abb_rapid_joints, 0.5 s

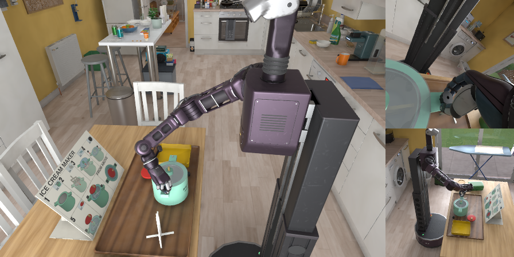R joints 55 18 -86 62 101 -78 -109, 413 -28 156, 0 0 -100, -82 57 1, 20, tips 12 22 104, 20 55 106, 5 54 105, -8 35 47, -18 34 43. Torso joints 849. Base. Camera 164 676 956, 14 -82 -56, -99 -16 -2
MoveAbsJ [55.3,18.3,-85.9,61.8,101.1,-77.8,-109.1], vmax, fine, tool0;
g_MoveTo 19.7;
Set_thumb [12.4,22.3,104.3];
Set_index [20.3,55.1,105.6];
Set_middle [4.8,54.2,105.2];
Set_ring [-8.4,35.5,47.3];
Set_little [-18.2,34.5,43.2];
Set_torso [849.0];
Set_base [0.0,0.0,0.0];

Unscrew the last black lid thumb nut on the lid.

MoveAbsJ [54.1,26.5,-87.5,73.1,102.4,-61.0,-88.0], vmax, fine, tool0;
g_MoveTo 34.7;
Set_thumb [12.3,13.9,104.5];
Set_index [20.4,64.5,105.9];
Set_middle [4.8,63.7,105.7];
Set_ring [-8.4,35.5,48.3];
Set_little [-17.5,33.7,43.8];
Set_torso [850.3];
Set_base [0.1,0.0,0.0];
